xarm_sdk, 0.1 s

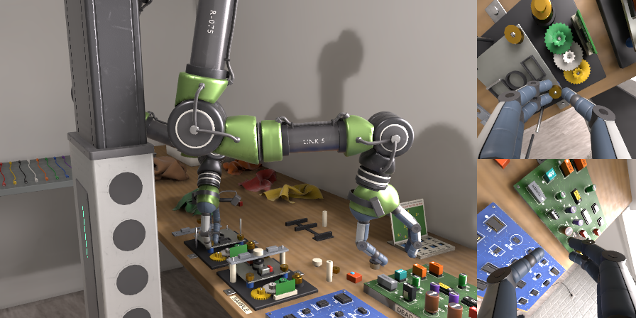R 328 -364 948, 36 -20 -91, 76 -51 41, 37, tips 0 -28 145, 12 27 146, -12 26 146. L 151 109 841, 1 0 -100, -62 -79 -1, 13, tips 0 16 146, 12 -15 146, -12 -13 146. Base. Camera -331 -967 1330, 46 86 -22, 88 -47 -2
right.set_servo_cartesian([328.3, -363.9, 948.3, 155.9, -1.4, 57.0])
right.set_gripper_position(249)
right.move_thumb(0.0, -27.5, 145.3)
right.move_index(11.5, 26.8, 146.4)
right.move_middle(-11.5, 26.3, 146.4)
left.set_servo_cartesian([151.1, 109.4, 841.4, -179.7, -0.1, -38.2])
left.set_gripper_position(85)
left.move_thumb(0.0, 15.7, 146.1)
left.move_index(11.5, -15.0, 146.5)
left.move_middle(-11.5, -12.9, 146.4)
base.move(0.0, 0.0, 0.0)

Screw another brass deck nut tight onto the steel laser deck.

right.set_servo_cartesian([328.6, -364.0, 948.2, 155.8, -1.3, 57.0])
right.set_gripper_position(248)
right.move_thumb(0.0, -27.6, 145.1)
right.move_index(11.5, 27.1, 146.6)
right.move_middle(-11.5, 26.9, 146.5)
left.set_servo_cartesian([151.2, 109.2, 840.3, -179.9, -0.2, -75.0])
left.set_gripper_position(0)
left.move_thumb(0.0, 1.9, 140.0)
left.move_index(11.5, -4.3, 143.0)
left.move_middle(-11.5, -7.4, 143.9)
